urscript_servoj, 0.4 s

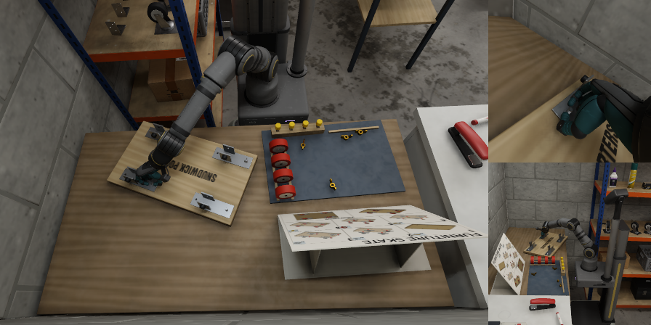R joints 24 35 -17 82 -27 36 84, 493 -385 30, 28 -3 -96, -10 -99 0, 8, tips 15 24 91, 15 52 92, 6 37 56. Torso joints 409. Base. Camera 842 -33 890, -44 -4 -90, 1 100 -5
servoj([0.4147, 0.6045, -0.2934, 1.4278, -0.4630, 0.6291, 1.4622])
rq_move(229)
set_thumb([0.015, 0.024, 0.091])
set_index([0.015, 0.052, 0.092])
set_middle([0.006, 0.037, 0.056])
set_torso([0.409])
set_base([0.000, 0.000, 0.0000])

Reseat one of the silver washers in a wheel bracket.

servoj([0.4218, 0.4890, -0.2790, 1.4480, -0.4598, 0.7468, 1.3484])
rq_move(204)
set_thumb([0.014, 0.019, 0.091])
set_index([0.014, 0.059, 0.092])
set_middle([0.005, 0.037, 0.062])
set_base([0.000, 0.000, 0.0001])
